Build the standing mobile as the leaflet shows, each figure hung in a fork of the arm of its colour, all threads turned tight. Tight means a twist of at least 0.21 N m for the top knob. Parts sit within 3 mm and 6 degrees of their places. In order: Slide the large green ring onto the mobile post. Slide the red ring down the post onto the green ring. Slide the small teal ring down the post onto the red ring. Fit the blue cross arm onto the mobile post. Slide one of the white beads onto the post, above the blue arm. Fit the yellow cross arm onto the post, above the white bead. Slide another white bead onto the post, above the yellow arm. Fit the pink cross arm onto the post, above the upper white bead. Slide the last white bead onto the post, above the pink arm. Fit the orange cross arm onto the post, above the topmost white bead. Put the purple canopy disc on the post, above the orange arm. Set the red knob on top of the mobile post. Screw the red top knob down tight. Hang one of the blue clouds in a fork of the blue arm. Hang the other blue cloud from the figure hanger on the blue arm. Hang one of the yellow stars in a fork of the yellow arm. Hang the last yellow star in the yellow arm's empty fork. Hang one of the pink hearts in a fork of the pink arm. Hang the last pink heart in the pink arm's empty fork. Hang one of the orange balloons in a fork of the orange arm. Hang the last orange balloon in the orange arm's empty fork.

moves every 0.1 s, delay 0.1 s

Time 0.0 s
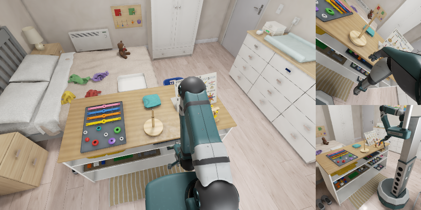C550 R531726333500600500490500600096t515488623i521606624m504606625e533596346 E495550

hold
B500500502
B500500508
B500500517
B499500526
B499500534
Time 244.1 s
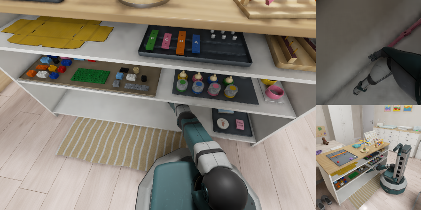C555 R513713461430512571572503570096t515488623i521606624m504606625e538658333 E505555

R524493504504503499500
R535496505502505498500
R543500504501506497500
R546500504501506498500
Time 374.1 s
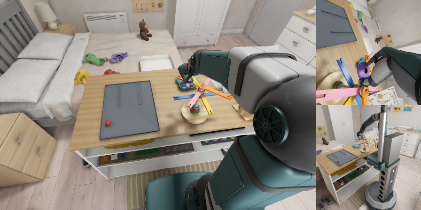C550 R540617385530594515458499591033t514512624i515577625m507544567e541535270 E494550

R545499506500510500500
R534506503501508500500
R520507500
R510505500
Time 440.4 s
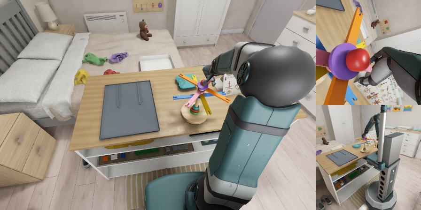C550 R575634404540591512472500596032t515514624i515579625m506543575e549541296 E494550

R501500499
R502500498
R502500498
R502499498
R503500499
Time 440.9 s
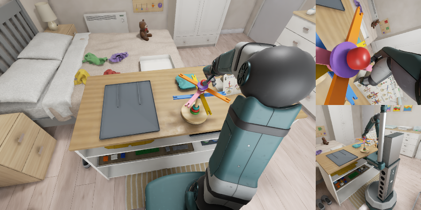C550 R576634403541591512472500596033t515514624i515580625m506543575e549541296 E494550

R503500499500501500500
R503500498
R503500498
R503500498i500498500
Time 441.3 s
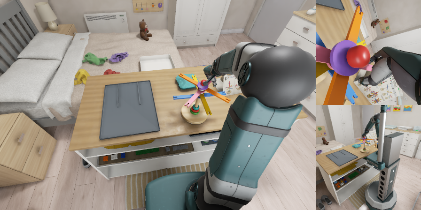C550 R577634403541591512473500596033t515514624i515581625m506543575e549540295 E494550

R504500498500501500500
hold
Ri499496500
R501500500
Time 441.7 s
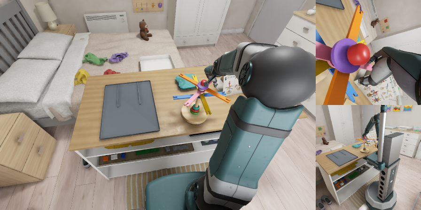C550 R577634402541591512473500596034t515514624i516582625m506543575e549540295 E494550

R499500501500500500500
R498500502i499495500
R498500503500499500500
R497500503
R497500503
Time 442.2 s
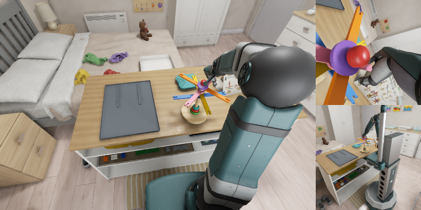C550 R576634403541591512472500596033t515514624i515579626m506543575e549540295 E494550

R498500502
hold
R499500500i501500499
Ri501501500
Ri500502500
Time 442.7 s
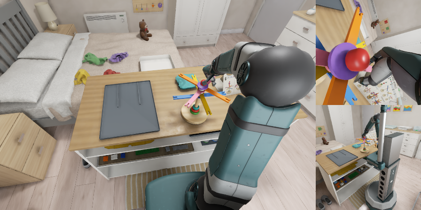C550 R575634404540591512472500596032t515514624i515577625m506543575e549541296 E494550

Ri500502500
R501500499
R502500498i500501500
R502500498
R502499498
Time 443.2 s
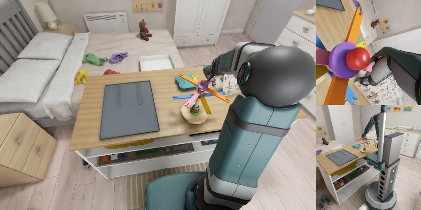C550 R576634404541591512472500596033t515514624i515580625m506543575e549541296 E495550

R502500498
R503500498
R503500498500501500500
R503500498
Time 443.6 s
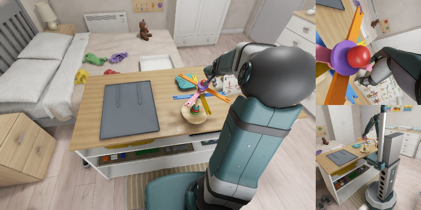C550 R576634403541590512472500596033t515514624i515581625m506543575e549540295 E495550

R503500498i500498500
R504500498
Ri500497500
R503500499500501500500
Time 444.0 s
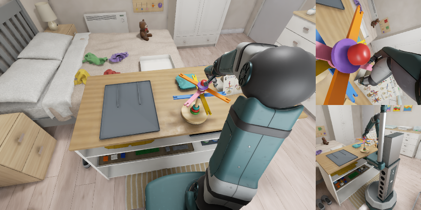C550 R577634402541590512473500596034t515514624i515582625m506543575e549540295 E495550

R503500499i500496500
R501500500
R499500501500500500500
R498500502499499500500i499496500
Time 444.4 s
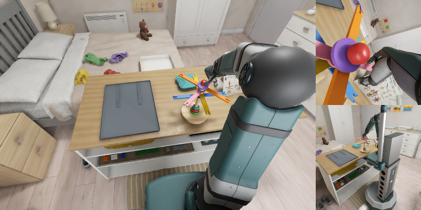C550 R577634402541591512473500596034t515514624i516581625m506543575e549540295 E495550

R497500503
R496500503500499500500
R496500503i500497500
R497500502i500499500
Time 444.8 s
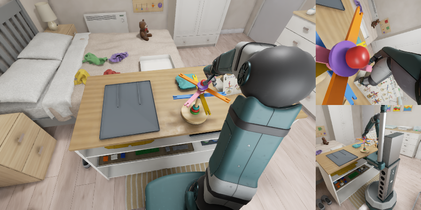C550 R576634403541591512472500596032t515514624i515578626m506543575e549541296 E494550

R498500502i500502500
hold
hold
hold
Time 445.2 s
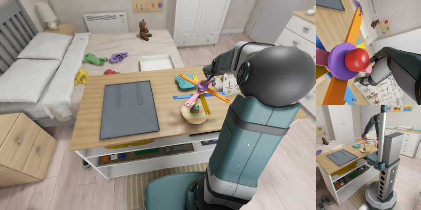C550 R575634404540591512472500596033t515514624i515579626m506543575e549541296 E494550

R500490500
R499480500
R497476504500502503500
R495480510499505506500
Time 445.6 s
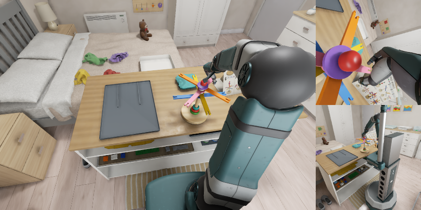C550 R575629404540591512472500596033t515514624i515579626m506543575e548540294 E494550

R492490519499508509500
R488499525499510512500
R484509529498511513500
R483515532498511513500
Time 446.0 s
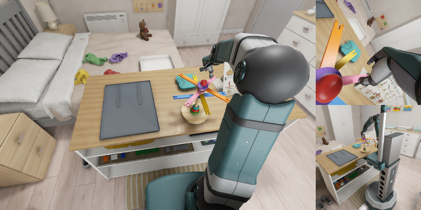C550 R571625412528596506484498599033t515514624i515579626m506543575e548542298 E494550

R484518530499511512500
R487519525499511511500
R491520516499509509500
R494521509499506506500
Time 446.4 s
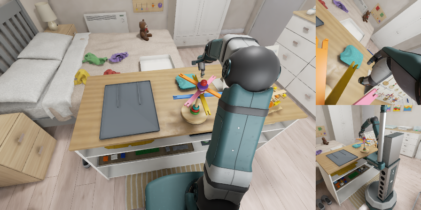C550 R564633423512599500499500600033t515514624i515579626m506543575e549548311 E494550

R495517503500503503500
R495511500
R496505499
R497501500
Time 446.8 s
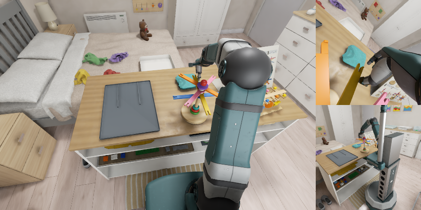C550 R562639424509600499503500600033t515514624i515579626m506543575e549551315 E495550

R497500500500499500500
R497500500t501500500
R497500500
R497500500t502500500
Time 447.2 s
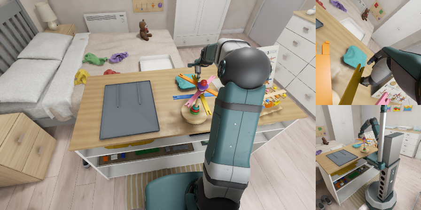C550 R561639424509600500502500600033t514514624i515579626m506543575e549551315 E495550

Rt503500500
hold
R502500500
R504500500t504500500
R506500500500501500500
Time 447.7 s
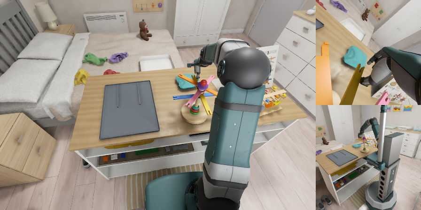C550 R561639424509600500502500600033t513514624i515579626m506543575e548551315 E494550

R506500500t504500500
hold
hold
hold
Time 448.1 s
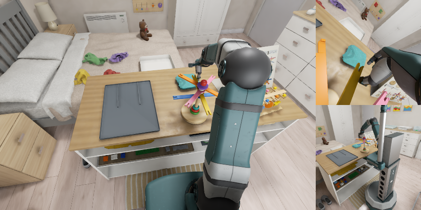C550 R562639424509600499503500600033t517514624i515579626m506543575e549551315 E494550

Rt500500501
R501498500
R501489500t499500501
R502478498t499500500
R506470489500501500500
R512469478500503500500t499500499
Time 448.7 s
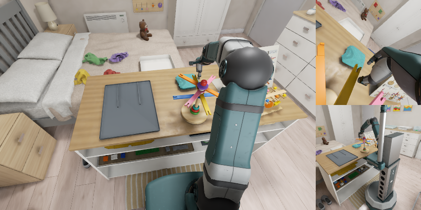C550 R563635424509600500503500600033t516513625i515579626m506543575e549550314 E494550

R516472465500504500500
R518479456500505500500
R518485449500506500500
R517490447500506500500
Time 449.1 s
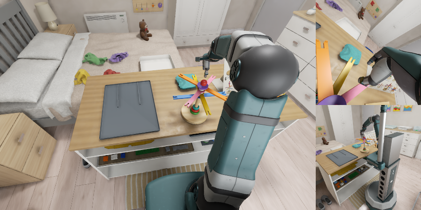C550 R568624411509600500508500600033t516514624i515579626m506543575e549543300 E494550

R516494446499506500500
R516496446499506500500
R515499447499506500500
R513503449499506500500
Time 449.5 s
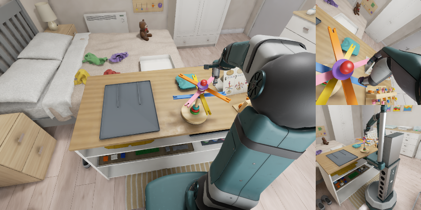C550 R574621390509600499516499599033t516513624i515579626m506543575e546536282 E495550

R509512460499505500500
R506519473499503500500
R505519488
R505513498499501500500
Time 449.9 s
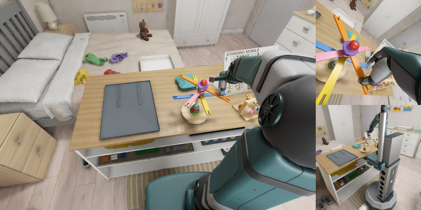C550 R578625374509600499523499597033t516513624i515579626m506543575e544535270 E495550

R504506502
R503502503
R503500502
hold
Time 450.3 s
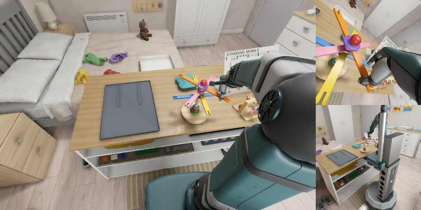C550 R579628373508600498524500597033t516513624i515579626m506543575e544535272 E494550

R503500501t499501500
R503500502
R502500502500501500500
R502500502
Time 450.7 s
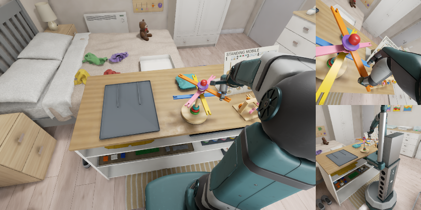C550 R580628374509600498524500597034t516513624i515579626m506543575e545535273 E495550

R502500502t498502500
R502500502
R502500502t498503500
R502500502
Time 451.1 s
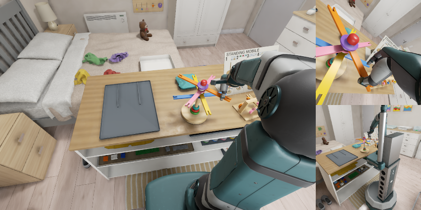C550 R581628374508600498525500597034t516512624i515579626m506543575e545535273 E495550

R502500502t498504500
R501500501t497504500
R499500499t497505500
R497500498
